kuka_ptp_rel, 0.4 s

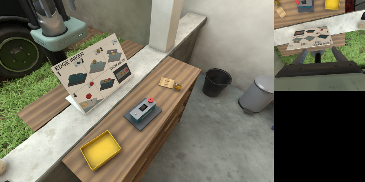R joints 18 13 -1 84 0 82 -13, 505 -155 507, 2 0 -100, -10 -99 0, 86. Torso joints 566. Base. Camera 1079 -460 732, -40 53 -75, 80 60 0

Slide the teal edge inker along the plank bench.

PTP_REL {A1 -4.52, A2 6.36, A3 -1.32, A4 1.78, A5 1.12, A6 -11.56, A7 20.86}
